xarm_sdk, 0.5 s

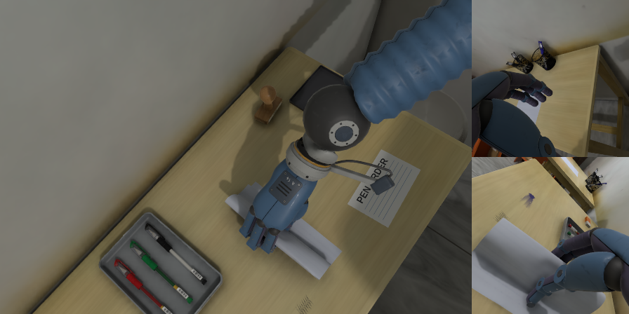R 390 -546 18, 8 6 -99, 77 63 10, 25, tips 15 21 144, 23 61 142, 6 61 142, -10 62 137. L 752 -5 239, 0 0 -100, -100 0 0, 116, tips 15 27 139, 23 -111 142, 6 -111 142, -10 -112 137. Camera 416 -374 670, 5 -44 -90, -99 8 -10
right.set_servo_cartesian([390.2, -545.7, 18.4, 174.3, 0.3, 129.5])
right.set_gripper_position(183)
right.move_thumb(15.1, 21.3, 144.4)
right.move_index(22.8, 61.1, 142.1)
right.move_middle(6.5, 61.4, 141.8)
right.move_ring(-10.5, 61.9, 137.2)
left.set_servo_cartesian([752.3, -4.9, 239.4, 179.9, 0.1, -90.0])
left.set_gripper_position(850)
left.move_thumb(15.2, 26.8, 138.8)
left.move_index(23.0, -110.8, 142.2)
left.move_middle(6.0, -110.9, 142.1)
left.move_ring(-10.5, -111.6, 137.4)

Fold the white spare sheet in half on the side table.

right.set_servo_cartesian([396.3, -539.9, 16.1, 172.9, 0.0, 129.4])
right.set_gripper_position(308)
right.move_thumb(13.9, 8.1, 143.4)
right.move_index(22.8, 68.9, 142.1)
right.move_middle(6.5, 69.0, 141.8)
right.move_ring(-10.5, 69.7, 137.3)
left.set_servo_cartesian([752.4, -4.5, 239.6, 179.9, 0.1, -90.0])
